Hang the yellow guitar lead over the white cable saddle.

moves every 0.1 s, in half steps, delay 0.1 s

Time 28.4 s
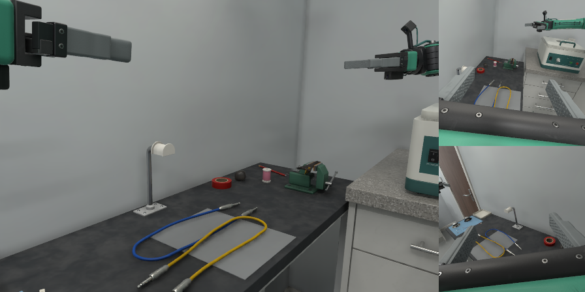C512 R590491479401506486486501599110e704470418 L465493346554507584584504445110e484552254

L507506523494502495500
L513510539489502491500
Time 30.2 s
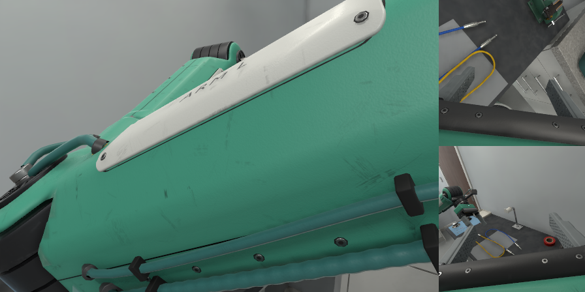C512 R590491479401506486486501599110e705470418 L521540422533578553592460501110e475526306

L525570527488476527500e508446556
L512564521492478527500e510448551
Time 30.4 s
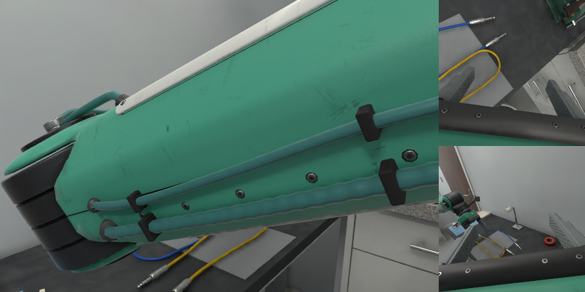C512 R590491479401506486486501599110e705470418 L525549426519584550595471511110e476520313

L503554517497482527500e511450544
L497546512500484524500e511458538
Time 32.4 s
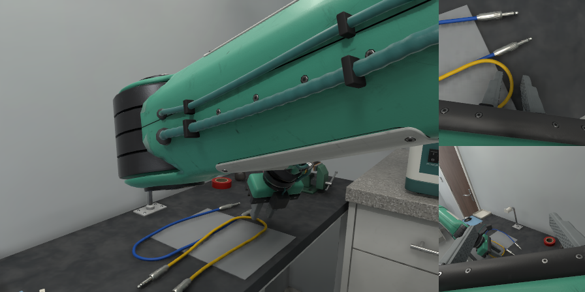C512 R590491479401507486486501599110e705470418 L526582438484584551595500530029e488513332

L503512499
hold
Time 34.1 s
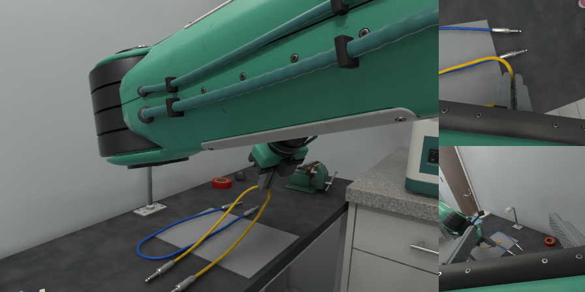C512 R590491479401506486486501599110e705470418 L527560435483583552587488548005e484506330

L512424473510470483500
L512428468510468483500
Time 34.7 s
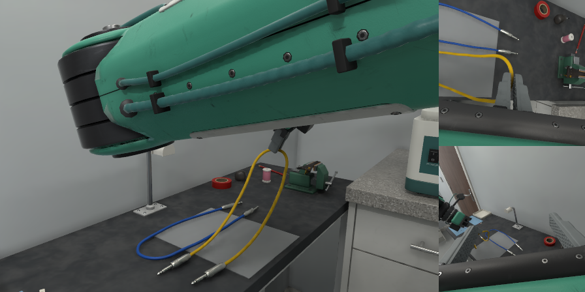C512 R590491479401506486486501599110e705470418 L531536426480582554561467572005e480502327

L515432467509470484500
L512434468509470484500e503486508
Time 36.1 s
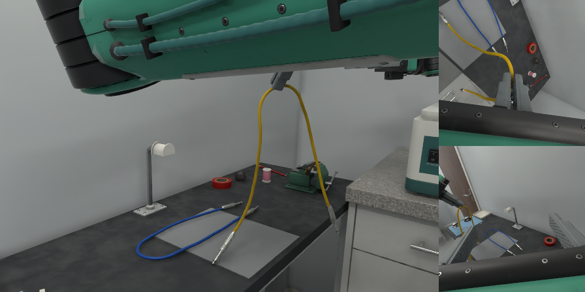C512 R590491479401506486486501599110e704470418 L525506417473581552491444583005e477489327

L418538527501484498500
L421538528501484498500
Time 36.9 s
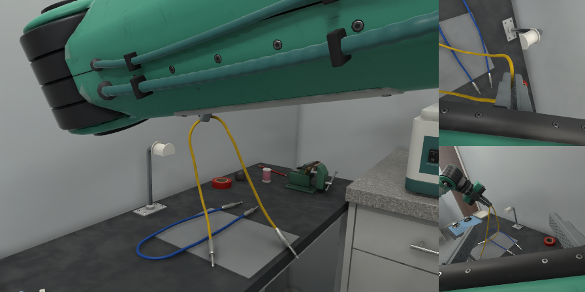C512 R590491479401507486486501599110e705470418 L490524432465584542468447578005e475496324

L436534530499484497500
L446530528501488498500
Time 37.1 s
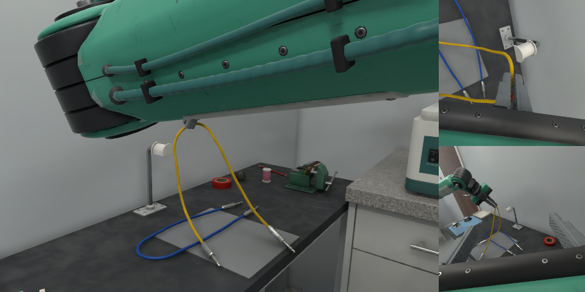C512 R590491479401507486486501599110e705470418 L482528436464585539462448577005e477498326

L454524523
L462520520500496500500
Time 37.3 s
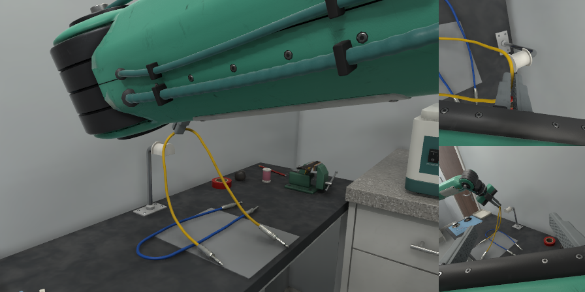C512 R590491479401507486486501599110e705470418 L476532440463585538458449575005e479498328

L467518520
L469518521502498501500
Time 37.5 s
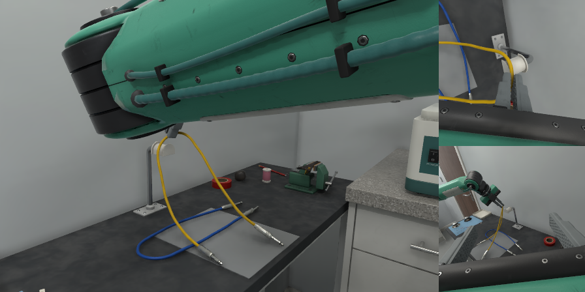C512 R590491479401507486486501599110e705470418 L472534442463585537457449575005e480498330

L474516519
L478512514
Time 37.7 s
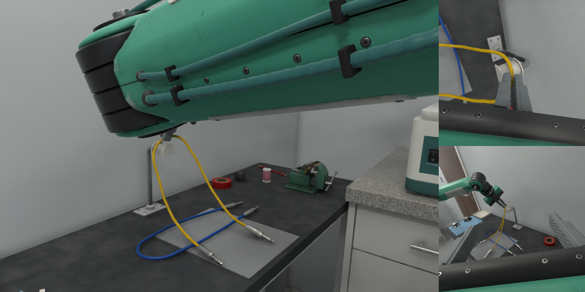C512 R590491479401507486486501599110e705470417 L469537445462585537457449574005e482498332

L489506506
hold
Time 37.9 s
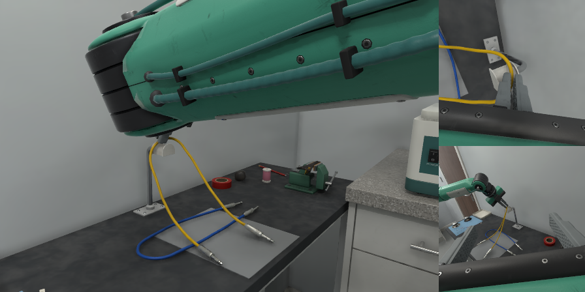C512 R590491479401507486486501599110e705470417 L467538447462585537457449574005e484498333

L500496496
hold
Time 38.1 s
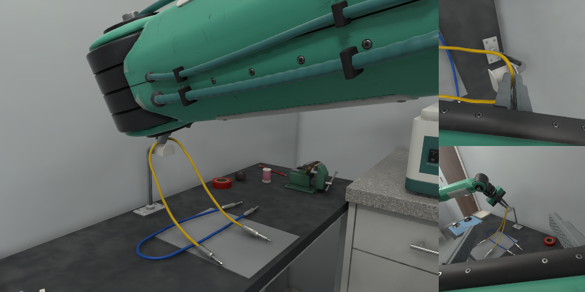C512 R590491479401507486486501599110e705470417 L467538447462585537457448574005e484499333

hold
hold
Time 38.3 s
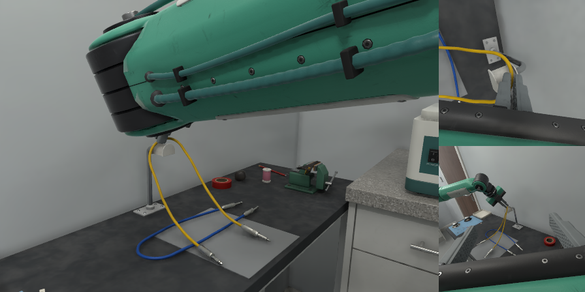C512 R590491479401507486486501599110e705470417 L467538447462585537457448574005e484498333

L502496496
L502494495
hold
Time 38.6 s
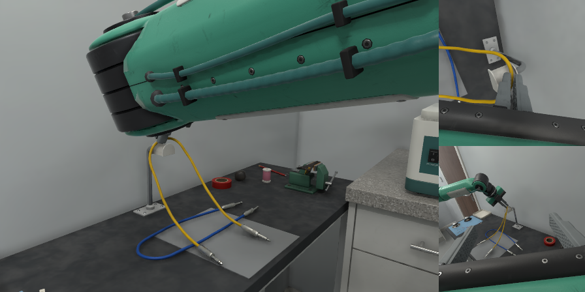C512 R590491479401506486486501599110e705470418 L467538447462585537457448574005e484498333

hold
hold
L502498496500500500512
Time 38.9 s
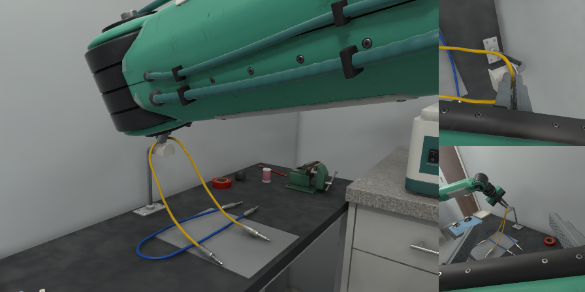C512 R590491479401507486486501599110e705470418 L467538447462585537457448574005e484498333

hold
hold
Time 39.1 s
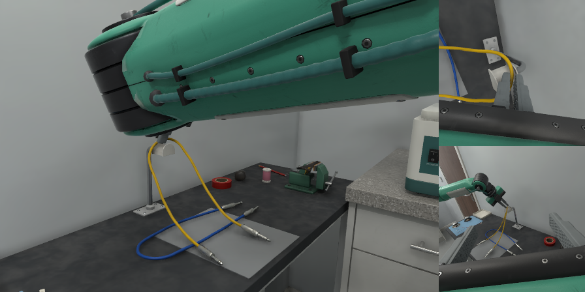C512 R590491479401507486486501599110e705470418 L467538447462585537457448574017e484498333

hold
L502490496
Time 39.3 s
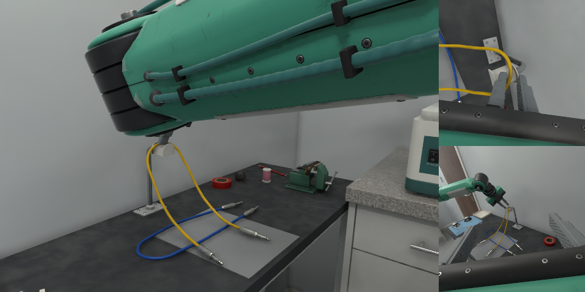C512 R590491479401507486486501599110e705470418 L467538447462585537457448574017e484498333

L502476495
L506460492500500500508
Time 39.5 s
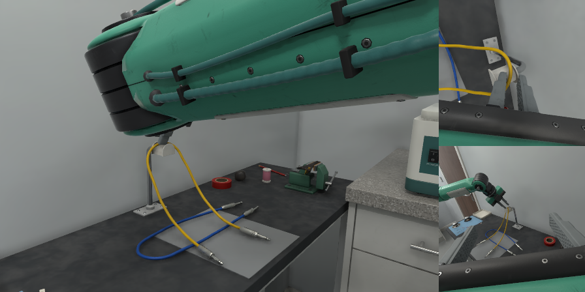C512 R590491479401507486486501599110e705470418 L467537447462585537457448574017e484498333

L509450489
L516442483500500500525
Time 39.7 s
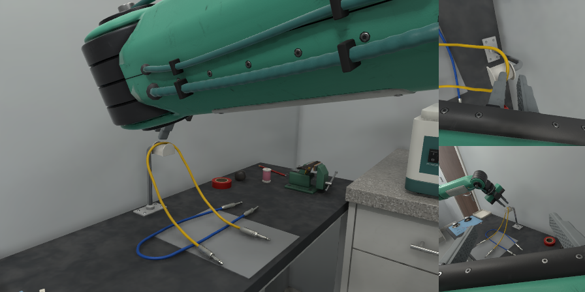C512 R590491479401506486486501599110e705470418 L467533446462585537457448574017e483496333

L524432476
L528428471500500500517
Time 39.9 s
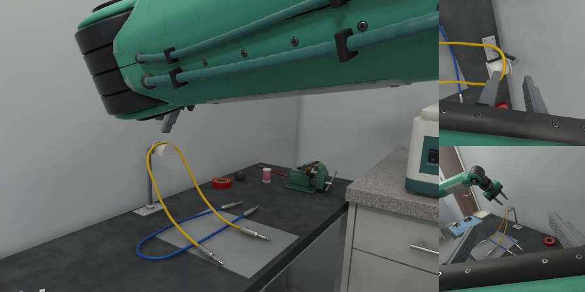C512 R590491479401506486486501599110e705470417 L469527445462585537457448574042e482494332

L529426469
L528430471500500500511
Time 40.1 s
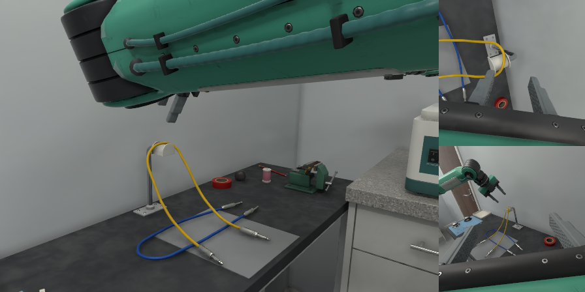C512 R590491479401506486486501599110e705470418 L472520442462585537457448574059e480491330

L524442476
L516460483
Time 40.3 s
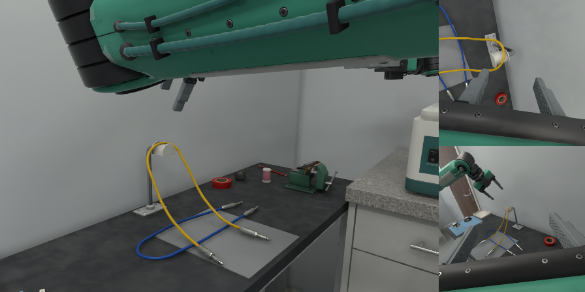C512 R590491479401506486486501599110e705470418 L475512439462585537457448574070e478487329

L506480492
L502494496
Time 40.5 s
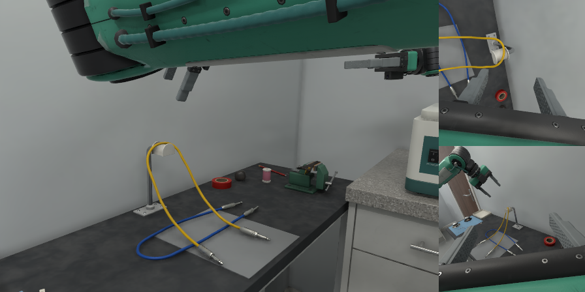C512 R590491479401506486486501599110e705470418 L476507437462585537457448574070e478485329

hold
hold
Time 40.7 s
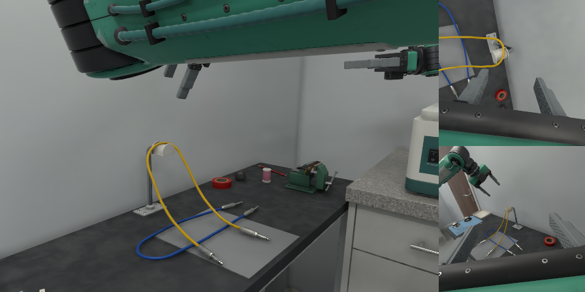C512 R590491479401506486486501599110e705470418 L476507437462585537457448574070e478485329

hold
hold
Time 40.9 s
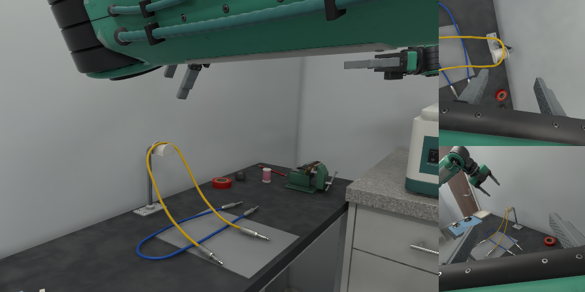C512 R590491479401507486486501599110e705470418 L476507437462585537457448574070e478485329

hold
hold
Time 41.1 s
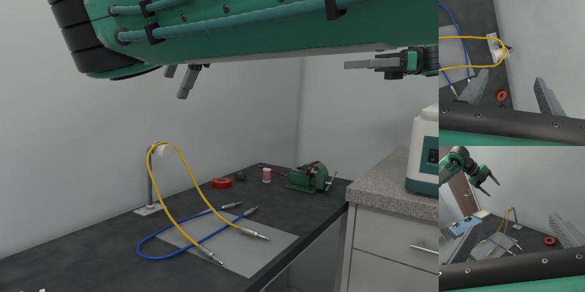C512 R590491479401506486486501599110e705470418 L477507437462585537457448574070e478485329

hold
hold
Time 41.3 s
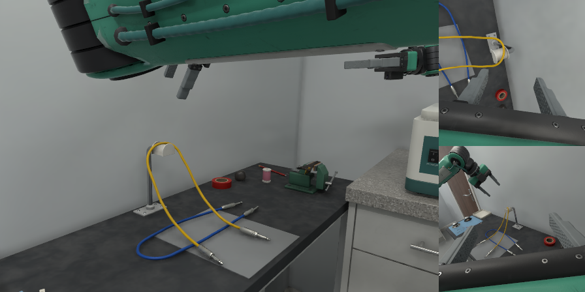C512 R590491479401507486486501599110e705470418 L477507437462585537457448574070e478485329

done
